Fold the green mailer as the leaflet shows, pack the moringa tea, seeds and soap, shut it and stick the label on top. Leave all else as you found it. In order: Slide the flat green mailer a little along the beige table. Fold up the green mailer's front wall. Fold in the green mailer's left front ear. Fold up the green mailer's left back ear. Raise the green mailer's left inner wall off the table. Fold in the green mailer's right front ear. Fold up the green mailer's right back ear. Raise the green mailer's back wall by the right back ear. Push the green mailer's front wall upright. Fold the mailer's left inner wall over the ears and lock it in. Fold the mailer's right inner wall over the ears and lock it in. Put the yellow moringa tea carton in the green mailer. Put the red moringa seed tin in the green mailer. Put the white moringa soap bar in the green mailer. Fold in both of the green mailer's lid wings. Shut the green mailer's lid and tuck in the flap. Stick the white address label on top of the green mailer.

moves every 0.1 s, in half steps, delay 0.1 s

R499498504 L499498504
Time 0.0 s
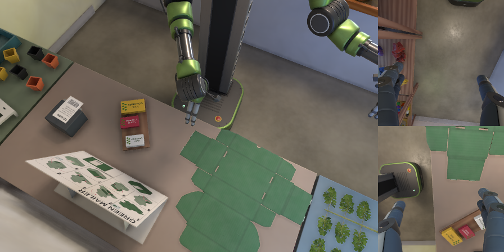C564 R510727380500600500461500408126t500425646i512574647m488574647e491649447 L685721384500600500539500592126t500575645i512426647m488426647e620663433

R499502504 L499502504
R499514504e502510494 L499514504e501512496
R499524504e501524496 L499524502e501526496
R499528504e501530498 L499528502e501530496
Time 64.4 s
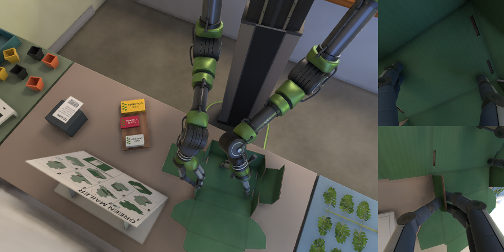C564 R508751311532581451591459492000t500494646i512510647m488509647e518685419 L548766319500600500559500419126t500575646i512425646m488425646e602681383

R508500520475498506500 Lm500504501
R507500522474498508500 Li500507502
R507502522474500508500
R507502522474500508500
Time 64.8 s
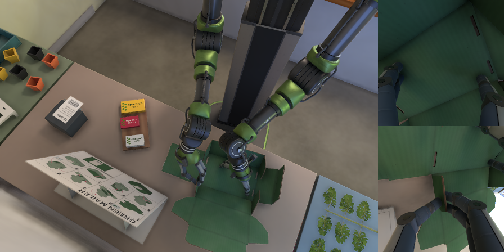C564 R509751313529574440593463498000t500494646i512510647m488509647e520686429 L548766319499600500559500419126t500575646i512425646m488425646e602681383

R507504522474500508500 Lt500499500i500507503m500504502
R507504522474500508500
R508506520474500508500
R508506520474500508500
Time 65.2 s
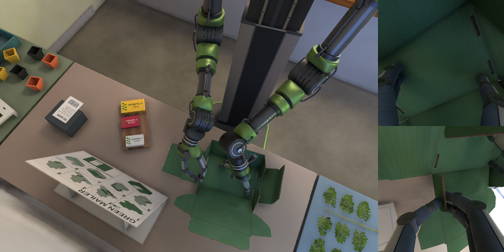C564 R509751316525566429594467503000t500494646i512510647m488509647e521687438 L548766319499600500559501419126t500575645i512425646m488425646e602681383

R507508522474500508500 Lt500500501i500508503
R509510522475498506500
R510512525482498504500
R513514530489498502500 Lm500504502
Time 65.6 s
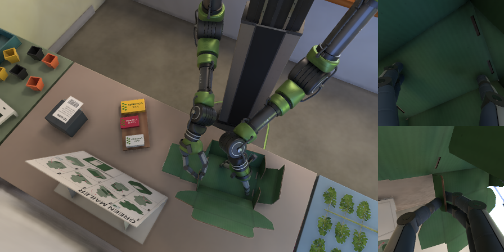C564 R510751319523555420596472507000t500494646i512510647m488509647e522686445 L548766319499600500559501419126t500575646i512426647m488426647e602681383

R512516532493500502500 L509522503t500499500
R511518529496500501500 L509516503
R507516522497500501500 L509514503
Rt500511495i500492496 L508514503
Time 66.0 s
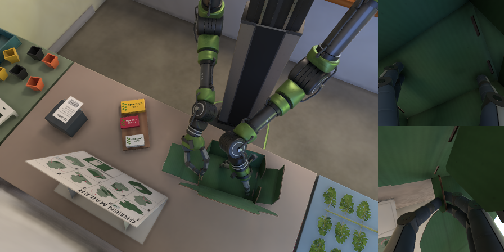C564 R512753323522551417596473509000t500494645i512510647m488509647e522686449 L548766319499600500559501419126t500575646i512426647m488426647e602682383

Lm500504501
hold
hold
L512488502513504507500
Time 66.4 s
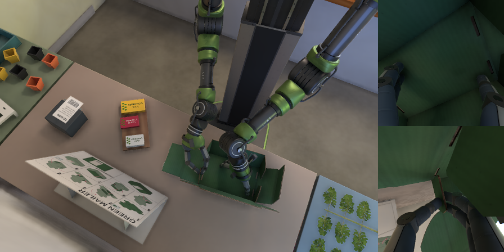C564 R512753324522551417596474509000t500494645i512509646m488510647e522686451 L548766319499600500559500419126t500575645i512426647m488426647e602682383

L518464504526510516500
L519446511535516521500m500502501
L520440522538518524500i500497498m500498499
L520450533538522524500i500494498m500497499
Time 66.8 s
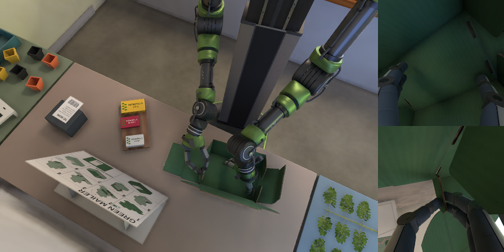C564 R512753324522551417596474509000t500494645i512509646m488510647e522686451 L550760320492599514554516417126t500575646i512433649m488429648e606683384

L521464541535524521500i500494498
L521478548528532516500
L524486553520540509500
L527492556515546505500
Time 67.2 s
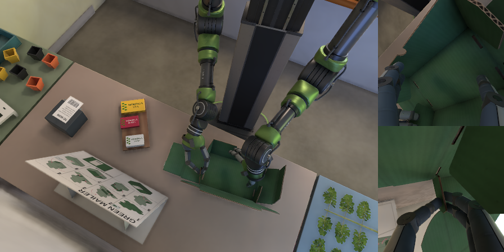C564 R512753324522551417596474509000t500494645i512509646m488510647e522686451 L554754327485593534538537415126t500575646i512427647m488427647e611684386

L526496554509546503500
L520516541497534501500
L508534526485516499500
L499538515486498497500
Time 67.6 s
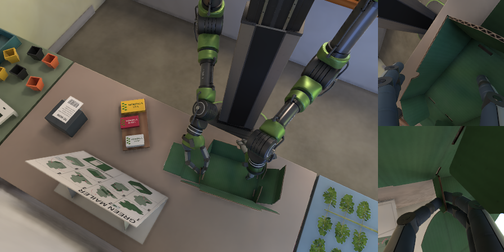C564 R512753324522551417596474509000t500494645i512509646m488510647e522686451 L558755335493591540517541410126t500575646i512426647m488427647e616686391

L490528505491482497500
L488514498498474499500
L485504495504472501500
L487502493508472503500t500501500
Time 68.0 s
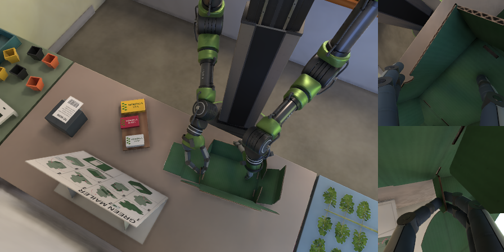C564 R512753324522551417596474509000t500494645i512509646m488510647e522686451 L556759336491594534525535410126t500574646i512426647m488427647e617686393

L487500493508470503500
L487502493508470503500
R502508505 L487502493506470502500t500501499
R502512513500502500500 L487502493506470502500
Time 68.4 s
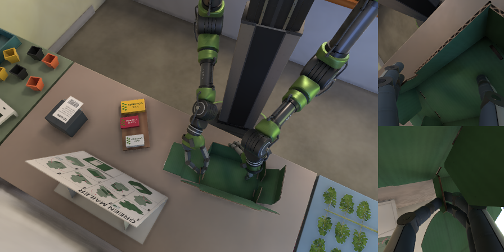C564 R512753324522551417596474509000t500494645i512509646m488510647e522686451 L553758334484592534539538416126t500575646i512426647m488426647e615685391

R502518524500504500500 L489504494506472502500
R505522529 L493504495504480501500
R506524525 L498504499504488501500
R504518518t500509496i500492496m500486495
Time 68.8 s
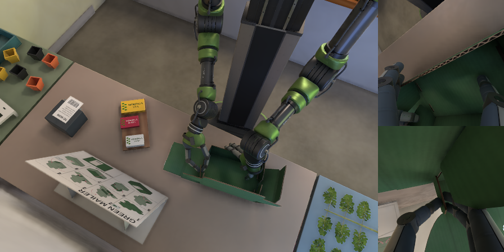C564 R512755327520550416596474508000t500494645i512509646m488510648e522685452 L551758333479592533549539422126t500575645i512426647m488426646e614685390

hold
hold
hold
R507514511502504501500
